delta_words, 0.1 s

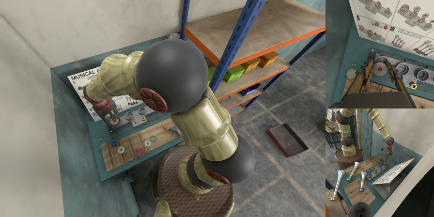R -283 692 341, -9 99 8, 69 0 72, 45. Camera 778, 0 86 51, 100 0 0

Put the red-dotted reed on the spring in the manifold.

R left 3 down 4 away 11 cw 4 close 2
